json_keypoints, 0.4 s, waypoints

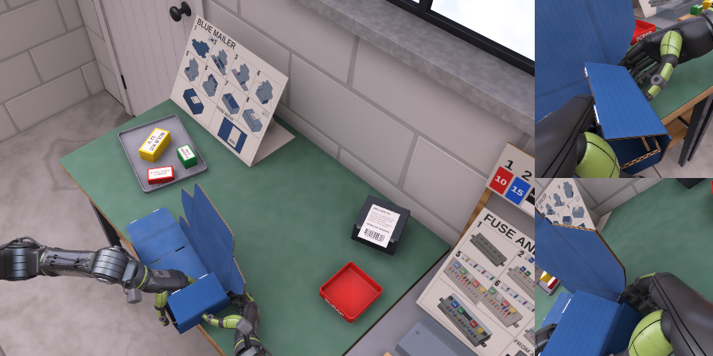R 506 -80 910, -20 92 -35, 96 12 -24, 76, tips 13 1 124, 22 91 125, 4 93 125, -12 89 121, -28 88 109. L 435 -21 879, -8 -39 -92, -98 21 -1, 75, tips 15 -2 124, 21 -92 125, 4 -92 125, -12 -93 121, -28 -92 108. Base. Camera 236 -542 2012, 43 47 -77, 74 -67 0
{"right": {"points": [530.7, -190.3, 951.1, 460.2, -86.2, 921.0, 552.5, -74.4, 898.3], "thumb": [12.9, 1.5, 124.2], "index": [21.6, 91.3, 124.9], "middle": [3.9, 93.4, 125.5], "ring": [-12.4, 89.3, 121.4], "little": [-27.9, 88.2, 109.2]}, "left": {"points": [444.7, 25.8, 988.7, 388.7, -11.4, 878.5, 481.8, -31.6, 879.1], "thumb": [14.9, -1.6, 124.4], "index": [21.3, -91.6, 125.2], "middle": [3.8, -92.2, 125.0], "ring": [-12.5, -92.5, 121.4], "little": [-27.6, -92.0, 107.9]}, "base": [0.0, 0.0, 0.000]}

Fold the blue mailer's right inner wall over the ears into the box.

{"right": {"points": [530.0, -189.4, 951.1, 459.9, -85.4, 921.0, 550.9, -73.6, 898.5], "thumb": [15.2, 1.9, 124.6], "index": [21.5, 88.2, 125.1], "middle": [3.9, 93.6, 125.5], "ring": [-12.5, 89.7, 121.4], "little": [-27.9, 88.3, 109.2]}, "left": {"points": [442.6, 26.3, 978.9, 391.0, -13.3, 867.7, 484.0, -26.4, 868.8], "thumb": [15.5, -2.4, 124.9], "index": [21.4, -91.4, 125.2], "middle": [3.8, -91.9, 125.0], "ring": [-12.4, -92.9, 121.5], "little": [-27.5, -92.2, 107.8]}}
